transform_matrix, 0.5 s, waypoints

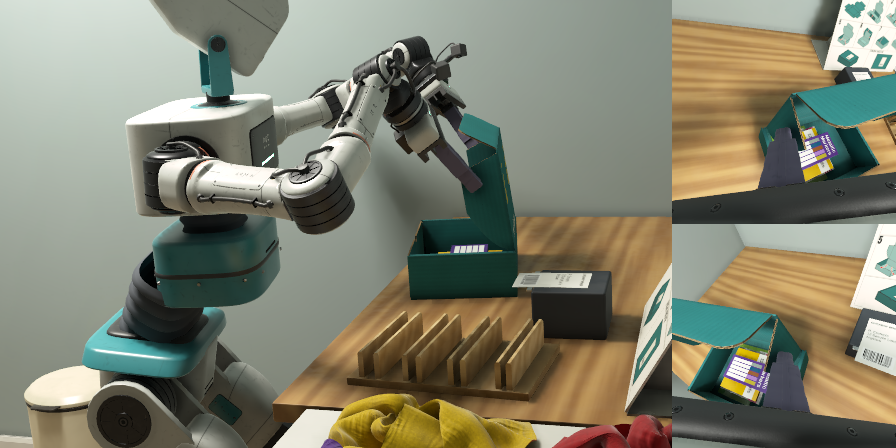R 509 -53 206, 53 38 -76, 19 -92 -33, 0. L 519 215 206, 50 -42 -76, -26 -91 33, 0. Base. Camera 558 -1783 552, -16 96 -23, 99 14 -8
right matrix: 0.824 0.191 0.533 0.509 -0.030 -0.925 0.379 -0.053 0.565 -0.329 -0.757 0.206; gripper: 0.000
left matrix: 0.826 -0.256 0.501 0.519 -0.026 -0.907 -0.421 0.215 0.563 0.335 -0.756 0.206; gripper: 0.000
base: 0.000 0.000 0.000

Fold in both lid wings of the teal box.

right matrix: 0.891 0.152 0.428 0.444 -0.029 -0.922 0.387 -0.051 0.453 -0.357 -0.817 0.146
left matrix: 0.890 -0.217 0.401 0.454 -0.032 -0.907 -0.421 0.216 0.455 0.362 -0.814 0.146
